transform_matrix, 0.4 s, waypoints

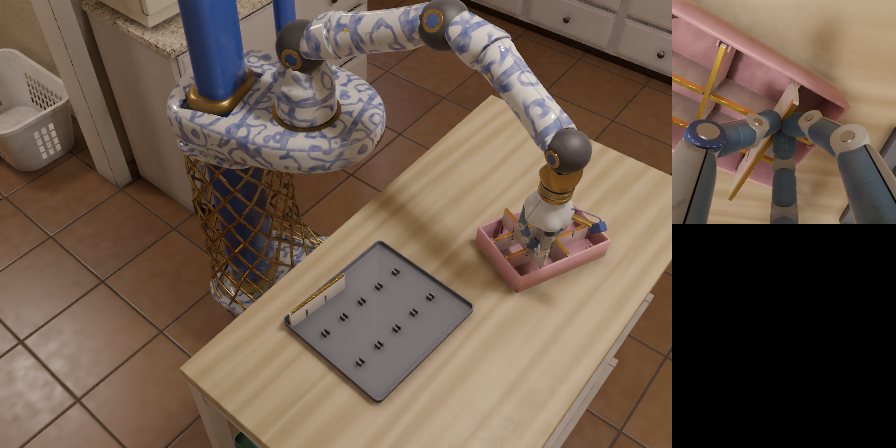R 637 -178 88, -1 4 -100, -67 -74 -3, 0, tips 0 -11 146, 5 3 146, -6 4 145. Base. Camera 641 -1093 1085, -29 61 -74, 91 40 -2
matrix: 0.741 -0.671 -0.009 0.637 -0.671 -0.741 0.043 -0.178 -0.035 -0.026 -0.999 0.088; gripper: 0.000; thumb: 0.000 -0.011 0.146; index: 0.005 0.003 0.146; middle: -0.006 0.004 0.145
base: 0.000 0.000 0.000

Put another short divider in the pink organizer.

matrix: 0.742 -0.670 -0.007 0.637 -0.670 -0.742 0.041 -0.178 -0.032 -0.025 -0.999 0.062; gripper: 0.006; thumb: 0.000 0.003 0.138; index: -0.012 -0.007 0.133; middle: 0.012 -0.007 0.132
